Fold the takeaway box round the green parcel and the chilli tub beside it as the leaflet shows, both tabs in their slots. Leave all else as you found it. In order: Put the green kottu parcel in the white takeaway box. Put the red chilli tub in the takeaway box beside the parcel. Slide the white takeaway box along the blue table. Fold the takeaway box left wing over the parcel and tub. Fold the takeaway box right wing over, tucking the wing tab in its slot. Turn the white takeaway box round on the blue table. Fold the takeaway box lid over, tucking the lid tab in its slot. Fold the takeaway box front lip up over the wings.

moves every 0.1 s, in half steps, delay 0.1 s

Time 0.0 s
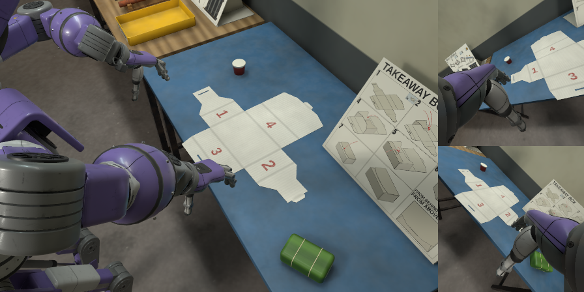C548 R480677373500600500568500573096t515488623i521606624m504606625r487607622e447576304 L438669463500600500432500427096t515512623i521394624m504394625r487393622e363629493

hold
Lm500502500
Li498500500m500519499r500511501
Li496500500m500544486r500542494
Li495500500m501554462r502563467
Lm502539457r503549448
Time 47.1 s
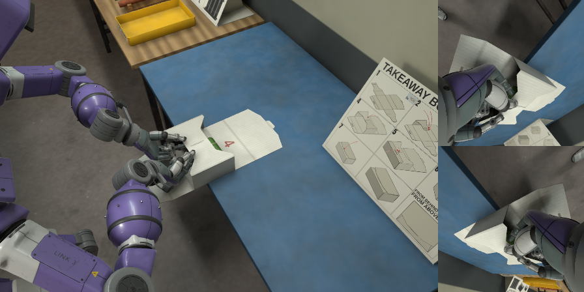C548 R465699417559504581487599505004t515533624i516561625m506543573r490540566e444665305 L456699434599510512509400501004t515467624i516439625m507456574r490460565e367674483

R482482424488474495500 L458486489474482498500t500514500i499487500
R492476413485480497500t500498500 L475476486458470497500t500516500i500484500
R503472417484492504500 L491468487444458496500t500517500i500483500
R507482437488510520500 L504464486435452496500t500517500i500483500
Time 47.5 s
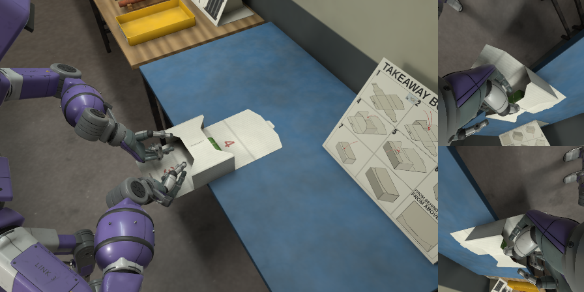C548 R461695401546511588488599494009t515529624i515564625m506543575r490540566e439651288 L449695431596512526505404526028t515483624i515423625m507457574r490460566e365678481

R506494460496524536500 L509462486432450495500t500518500i500483500
R506504477504538550500 L510462488430448496500t500518500i500486501
R506508486507546560500 L510464490432450495500t500515499i500487499
R507508492508550566500 L516470492436448495500i500491498
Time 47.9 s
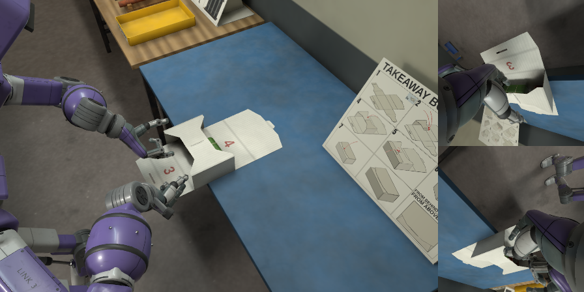C548 R463695392558527577459591498010t515529624i515564625m506543575r490540566e439647286 L450688430582530549484429569062t515506624i515401625m507457574r490460566e369685473

R507510492510552570500 L521480493444446496500
R507510492512556573500 L528492497447442499500
R509508491512558578500 L534502500448438500500t500501500
R511508492510560578500 L539506502448432500500e537514442
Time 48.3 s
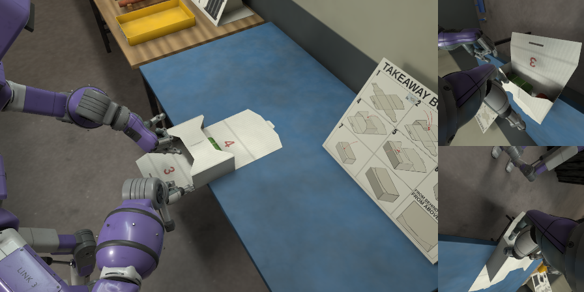C548 R464698390563555555424558528010t515529624i515564625m506543575r490540566e440647288 L454685429559552562452462579070t515512623i515397625m507457574r490460566e375691460

R513508491510560578500 L540508503448430500500e543488470
R512510489512558578500 L540506503446430501500e546468498
R514510488513558575500 L538506507445428500500e544460511
R514510488510554570500 L538508507445430500500e539460513
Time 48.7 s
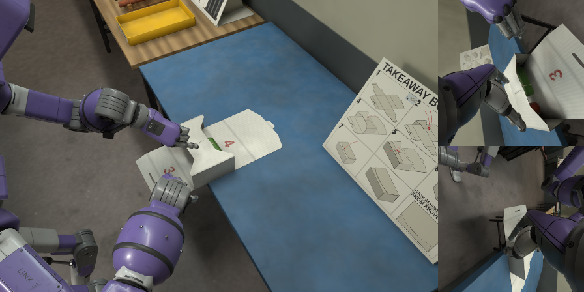C548 R466701387542583537425509566010t515529624i515564625m506543575r490540566e440648288 L461688430526577558416488553070t515512623i515397625m507457574r490460566e384686457

R515512485509550568500 L539508509446432501500e535458515
R515514485510546561500 L535508511451438501500e529460516
R515516485512542552500 L530506509457444500500e522464516
R511518483522534536500 L522506507468460499500e514474513
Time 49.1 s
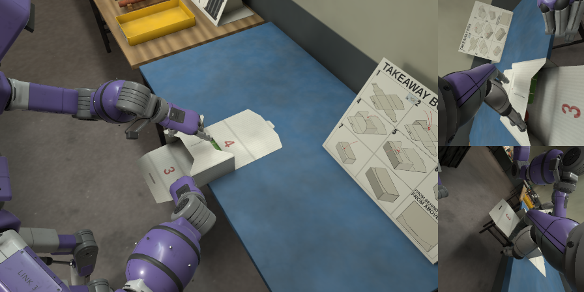C548 R468704384511594533458474587010t515529624i515564625m506543575r490540566e438650287 L468691431503594533400499510070t515512623i515397625m507457574r490460566e391677460

R508520477531526515500 L514502504481476499500e506486508
R506524474542518494500 L505502502491490500500e502494504
R506528474549512476500
R506528477544510472500e448552480
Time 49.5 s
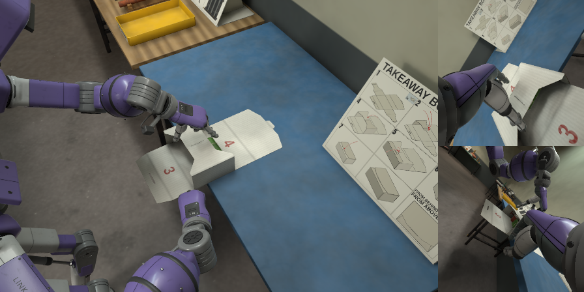C548 R470708380511584554475450583010t515529624i515564625m506543575r490540566e430655280 L470691431498598521400499494070t515512623i515397625m507457574r490460566e392675461

R506522481537510476500e445570491
R505516484533508480500e444578501
R503516485527506483500e448572509
R503514489522506486500e459558513
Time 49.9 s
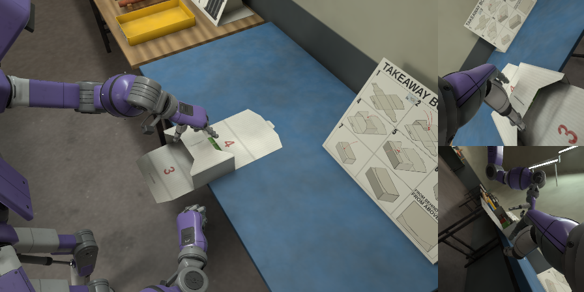C548 R472712376527563573471434569010t515529624i515564625m506543575r490540566e418670280 L470691431498598521400500494070t515512623i515397625m507457574r490460566e392675461

R501510493515504490500e474538511
R501506497e488518507
hold
hold
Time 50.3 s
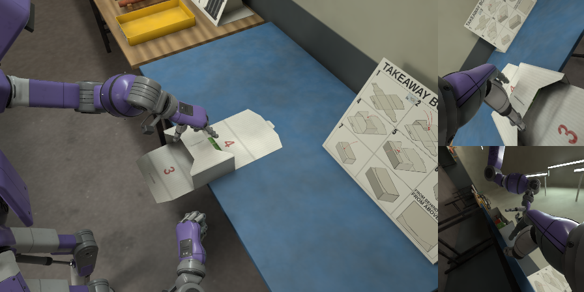C548 R473713375532555577468429563010t515529624i515564625m506543575r490540566e415675281 L470691431499598521400500494070t515512623i515397625m507457574r490460566e392675461

hold
hold
L500508500
L500516500500504500500
L498524501500512500500
